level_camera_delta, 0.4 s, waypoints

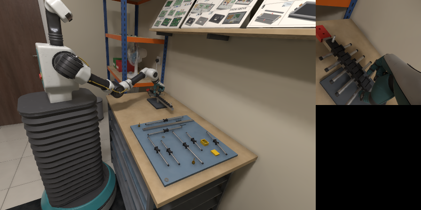R 37 459 1216, -1 100 0, 67 1 74, 27, tips 15 17 124, 15 76 125, 6 44 74, -10 41 66, -21 39 59. Base. Camera 542, 4 42 91, 100 -9 0

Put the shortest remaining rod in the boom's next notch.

R500488499500501500500t500500500i500500500m500500500r500500500l500501501 B500500500
